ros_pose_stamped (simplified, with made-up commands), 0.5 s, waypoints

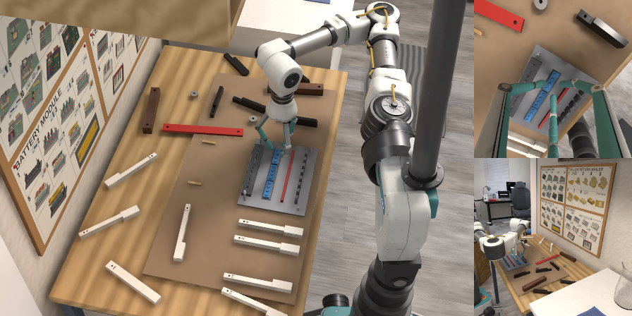R 298 -359 64, 0 2 -100, -98 19 0, 30, tips 0 -23 199, 18 11 199, -17 11 198. Base. Camera 367 888 1513, 3 -64 -77, -100 -3 -1
pose: {position: {x: 0.2979, y: -0.3586, z: 0.0642}, orientation: {x: -0.636, y: 0.772, z: 0.007, w: 0.008}}
gripper: {position: 0.0302}
thumb: {thumb_x: 0.0000, thumb_y: -0.0229, thumb_z: 0.1994}
index: {index_x: 0.0178, index_y: 0.0114, index_z: 0.1986}
middle: {middle_x: -0.0174, middle_y: 0.0111, middle_z: 0.1984}
base: {forward: 0.0000, left: 0.0000, turn_left: 0.000}

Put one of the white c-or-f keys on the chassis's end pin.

pose: {position: {x: 0.3204, y: -0.2010, z: 0.0888}, orientation: {x: -0.837, y: 0.548, z: 0.003, w: 0.004}}
gripper: {position: 0.0282}
thumb: {thumb_x: 0.0000, thumb_y: -0.0209, thumb_z: 0.1998}
index: {index_x: 0.0179, index_y: 0.0105, index_z: 0.1997}
middle: {middle_x: -0.0177, middle_y: 0.0108, middle_z: 0.1998}
base: {forward: 0.0001, left: -0.0002, turn_left: 0.000}
